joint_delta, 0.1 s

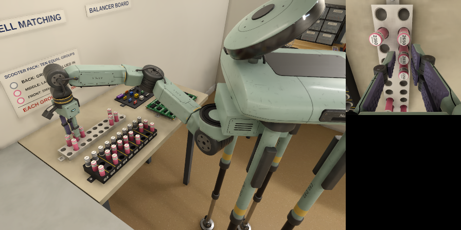R joints 48 106 -79 81 -75 104 -21, 780 -51 72, -1 0 -100, 84 -54 -1, 26. Torso joints 549. Base. Camera 390 609 668, -1 -80 -60, -100 -2 4

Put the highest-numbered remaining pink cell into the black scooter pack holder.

R503497499506498496502488 B500500500
